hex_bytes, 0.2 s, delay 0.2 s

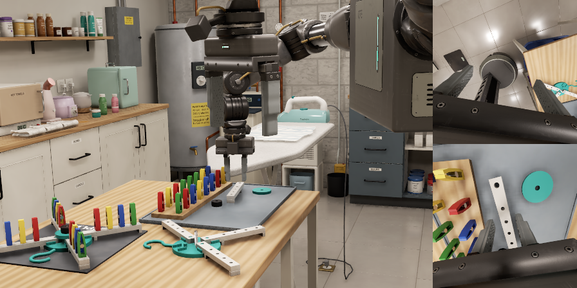R 46 404 1703, 0 100 0, 97 0 -22, 38. L 32 114 811, 0 100 0, -58 0 81, 110. Base. Camera 469, -1 17 98, 100 3 0

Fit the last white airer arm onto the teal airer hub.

8028048C5800800800A80800800800800800800000800800800
